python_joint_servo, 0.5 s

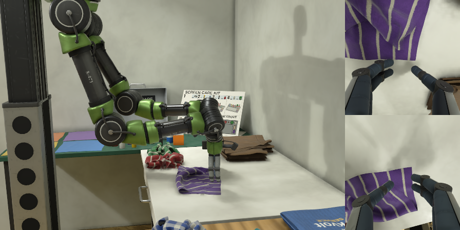R joints -2 10 88 38 -82 110, 559 -139 866, 3 0 -100, -32 -95 -1, 36, tips 0 -27 145, 12 26 147, -12 26 147. L joints -21 24 69 -42 -95 -79, 611 102 866, 10 0 -99, 17 99 2, 37, tips 0 27 145, 12 -27 146, -12 -27 146. Torso joints 699. Base. Camera 230 -1441 1326, 13 98 -17, 99 -13 -2
right.servo_j([-0.031, 0.177, 1.537, 0.657, -1.432, 1.918])
right.gripper.move(0.036)
right.move_thumb(0.000, -0.027, 0.145)
right.move_index(0.012, 0.026, 0.147)
right.move_middle(-0.012, 0.026, 0.147)
left.servo_j([-0.366, 0.410, 1.202, -0.725, -1.652, -1.383])
left.gripper.move(0.037)
left.move_thumb(0.000, 0.027, 0.145)
left.move_index(0.012, -0.027, 0.146)
left.move_middle(-0.012, -0.027, 0.146)
torso.move(0.699)
base.move(0.000, 0.000, 0.000)

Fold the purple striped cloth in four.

right.servo_j([-0.039, 0.198, 1.430, 0.654, -1.370, 1.889])
right.move_thumb(0.000, -0.027, 0.146)
left.servo_j([-0.340, 0.440, 1.080, -0.689, -1.605, -1.356])
left.move_thumb(0.000, 0.028, 0.145)
left.move_index(0.012, -0.026, 0.146)
left.move_middle(-0.012, -0.026, 0.146)
